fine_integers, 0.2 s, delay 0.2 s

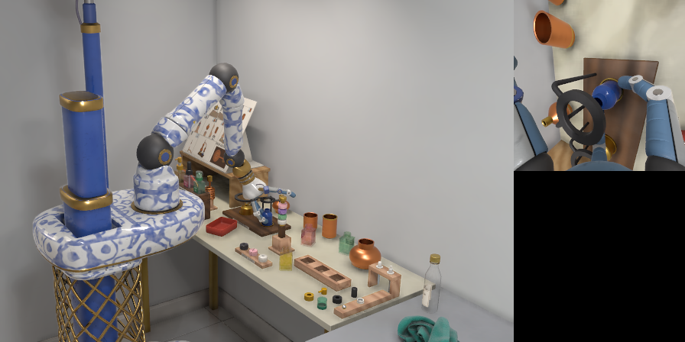R 536 56 57, 45 -24 -86, -75 43 -50, 110, tips 0 -110 127, 34 20 147, -34 19 147. Base. Camera -832 -1779 996, 55 77 -32, 82 -58 1
53581,5644,5715,-13970,24154,-6416,11014,0,-11009,12750,3438,2004,14698,-3418,1945,14698,0,0,0

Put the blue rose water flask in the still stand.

49699,6564,8678,-13976,24148,-6415,8749,0,-6526,14704,3748,2196,14625,-3744,2154,14644,-9,5,0
